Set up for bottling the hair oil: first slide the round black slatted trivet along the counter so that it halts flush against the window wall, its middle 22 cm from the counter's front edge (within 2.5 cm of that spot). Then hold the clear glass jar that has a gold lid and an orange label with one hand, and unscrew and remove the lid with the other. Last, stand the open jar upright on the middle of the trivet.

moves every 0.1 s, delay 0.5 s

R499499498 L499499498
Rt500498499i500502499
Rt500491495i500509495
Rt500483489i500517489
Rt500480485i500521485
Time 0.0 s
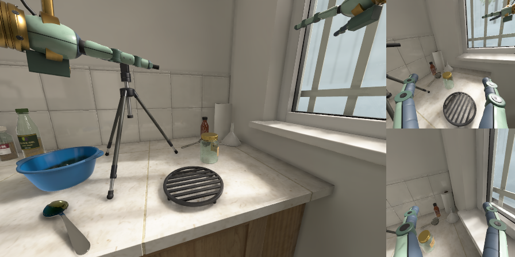C513 R574462336497507600599512502083t500451596i500549597e585518272 L475487305564507577574523436083t500550596i500451597e428535240

Rt500485488i500517487
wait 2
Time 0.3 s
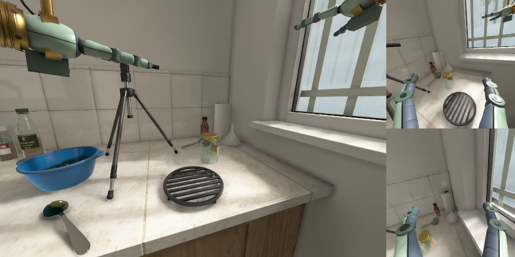C513 R574462335497507600599512502083t500450596i500549597e585518272 L475487305564507577574523436083t500550596i500451597e428535240

hold
R499500499500500499500i500500499
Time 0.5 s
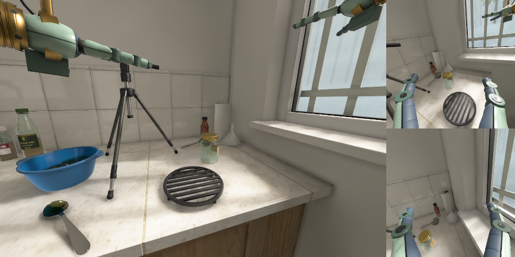C513 R574462335497507600599512502083t500442592i500557593e585518272 L475487305564507577574523436083t500550596i500451597e428535240

R495504502498500495500t500511509i500489508
R490510505496500490500i500490508
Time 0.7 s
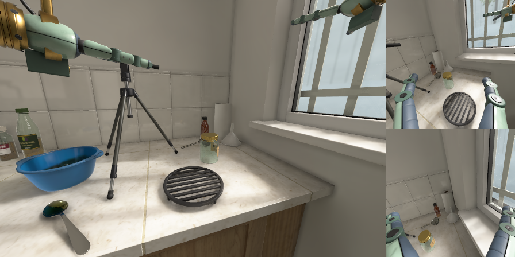C513 R574462335497507600599512502083t500430582i500570583e585518272 L475487305564507577574523436083t500550596i500451597e428535240

R483519509493500484500t500510508i500492505
R477526512490500478500t500505504i500498500
R472530512488498475500t500503502i500501498
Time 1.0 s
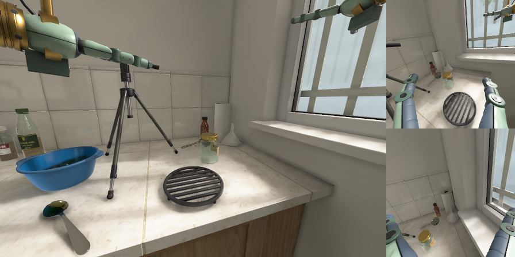C513 R574462335497507600599512502083t500428580i500572581e585518272 L475487305564507577574523436083t500550596i500451597e428535240

R470532511488497475500t500508505i500510492
R468533508488496475500t500516508i500502499
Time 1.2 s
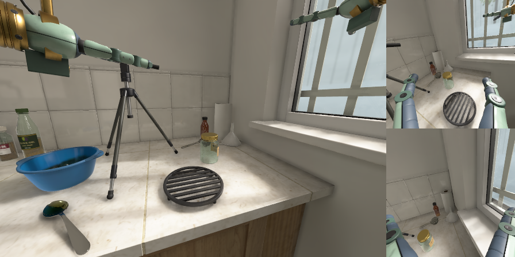C513 R573463336497509600600509502083t500429582i500569584e585518272 L475487305564507577574523436083t500550596i500451597e428535240

R467534505487495475500t500504503i500508493
R467535501486494476500i500498500
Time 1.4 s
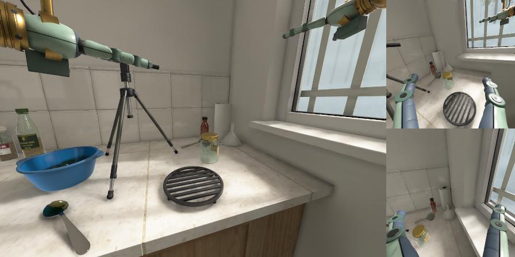C513 R570467338498514599600498502083t500438588i500561591e586517271 L475487305564507577574523436083t500550596i500451597e428535240

R467536497486493477500i500497501
R467536493486491477500i500493504
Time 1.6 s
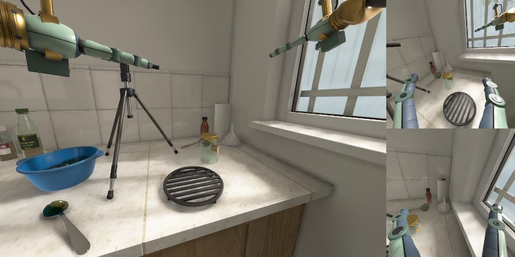C513 R564474341501523597598479504083t500440590i500559592e588515271 L475487305564507577574523436083t500550596i500451597e428535240

R467535491486490478500t500501500i500492505
R468535490486490479500t500516505i500481508
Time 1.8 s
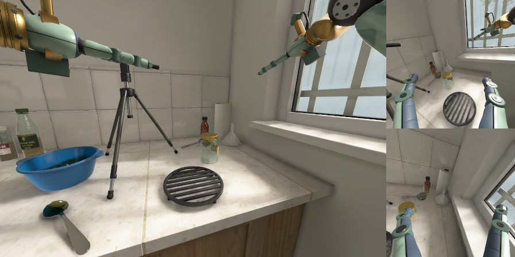C513 R557482344503532595592462509083t500447594i500564589e589512272 L475487305564507577574523436083t500550596i500451597e428535240

R469534490485489479500t500500499i500496503
R469534493485487479500t500506502i500487505
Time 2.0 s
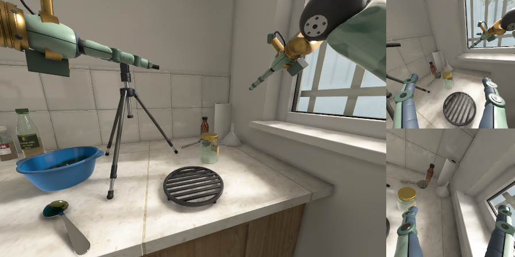C513 R550490345506541591583447518083t500448595i500564588e589510275 L475487305564507577574523436083t500550596i500451597e428535240

R469534496485487480500t500492496i500504498
R470533496484486482500t500494498i500504498
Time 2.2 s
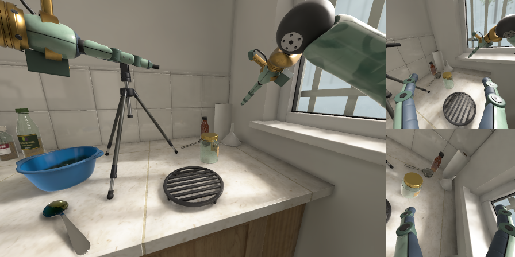C513 R544498343508549587571436529083t500446594i500561590e586510278 L475487305564507577574523436083t500550596i500451597e428535240

R469533496484485483500
R469533495484484483500
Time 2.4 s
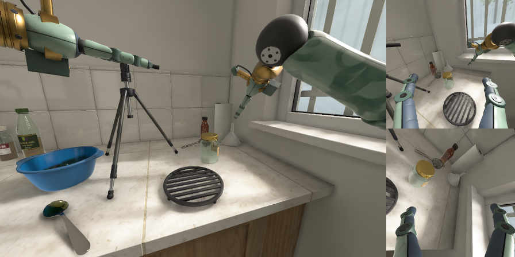C513 R537506342511557582558430541083t500450596i500554594e581512282 L475487305564507577574523436083t500550596i500451597e428535240

R469532494484484484500e472502511
R469532492484483485500
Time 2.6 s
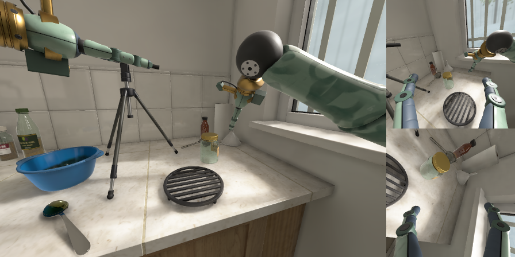C513 R530514340513564576542427554083t500452596i500550596e576514285 L475487305564507577574523436083t500550596i500451597e428535240

R468531491483483486500
R468530489483482487500
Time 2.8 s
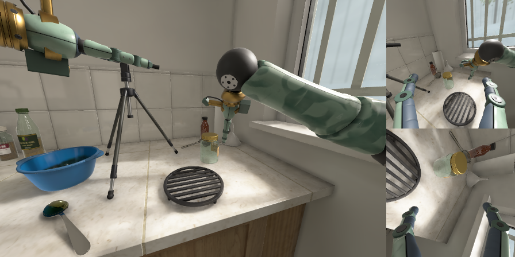C513 R523521340515571569525430567083t500448595i500550596e571515288 L475487305564507577574523436083t500550596i500451597e428535240

R468529486483481489500
R468528483483481490500
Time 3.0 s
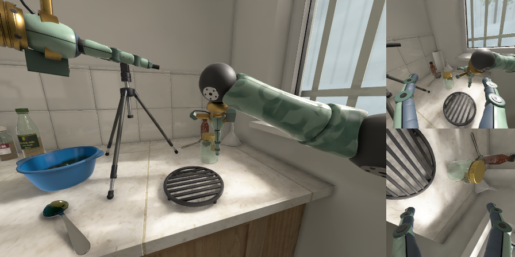C513 R517529339517577562508437577083t500446594i500553594e565517290 L475487304564507577574523436083t500550596i500451597e428535240

R469526481483481490500
R471522479483482492500
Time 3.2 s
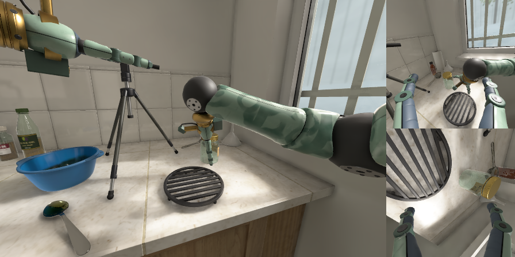C513 R510536337519582554491447584083t500446594i500553594e559517292 L475487304564507577574523436083t500550596i500451597e428535240

R474518479485484494500
R482512484490488496500
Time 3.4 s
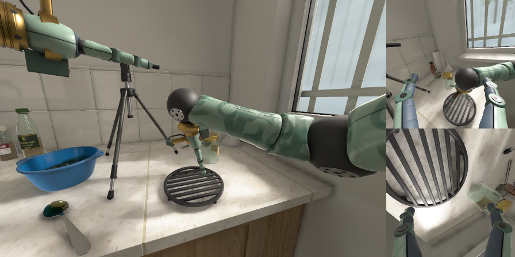C513 R503543335521587545474460588083t500446594i500554594e552518293 L475487304564507577574523436083t500550596i500451597e428535240

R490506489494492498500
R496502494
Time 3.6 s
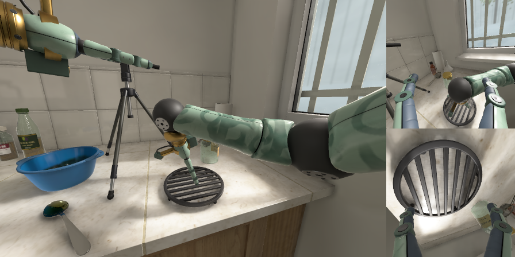C513 R496550332521590537459474588083t500446594i500554594e545519294 L475487304564507577574523436083t500550596i500451597e428535240

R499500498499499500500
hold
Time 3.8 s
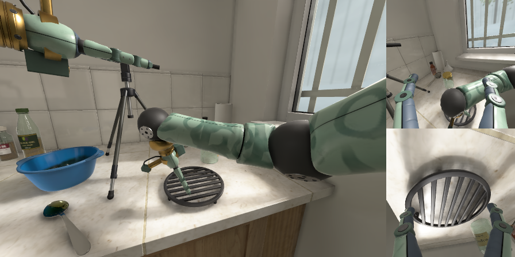C513 R489555327523593528446489583083t500446594i500554594e538520293 L475487304564507577574523436083t500550596i500451597e428535240

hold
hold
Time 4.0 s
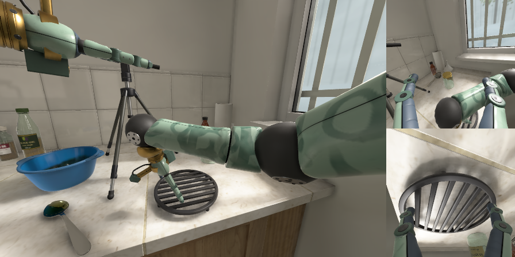C513 R485558324524595522438497578083t500446594i500554594e534520293 L475487304564507577574523436083t500550596i500451597e428535240

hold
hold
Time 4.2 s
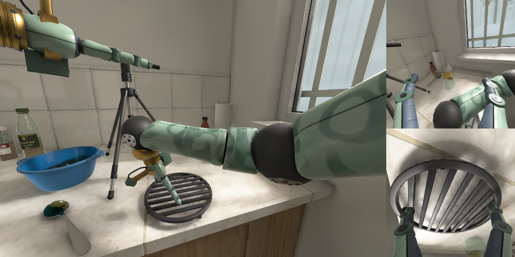C513 R483559322524595521435500576083t500446594i500554594e533520292 L475487304564507577574523436083t500550596i500451597e428535240

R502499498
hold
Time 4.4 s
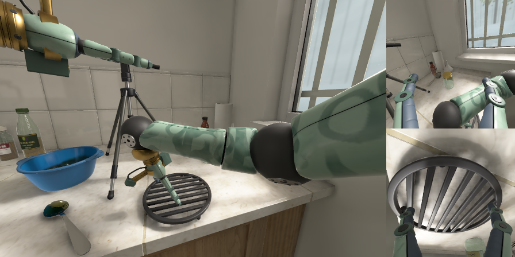C513 R483559322524595520435500576083t500446594i500554594e533520292 L475487304564507577574523436083t500550596i500451597e428535240

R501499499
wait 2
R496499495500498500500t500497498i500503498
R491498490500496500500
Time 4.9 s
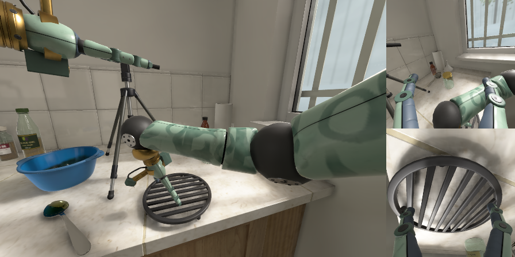C513 R483559322524595520435500576083t500446594i500554594e533520292 L475487304564507577574523436083t500550596i500451597e428535240

R484493483500493500500t500498498
R479490478500492500500
R482495476500493500500
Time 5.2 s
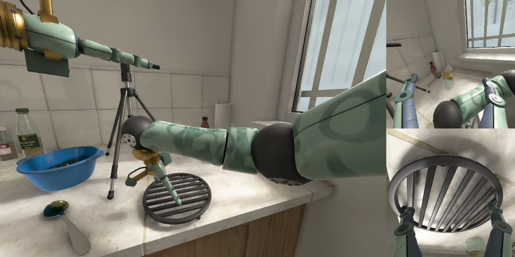C513 R483559322524595520435500576083t500446594i500554594e533520292 L475487304564507577574523436083t500550596i500451597e428535240

R490502477500495500500
R498506485
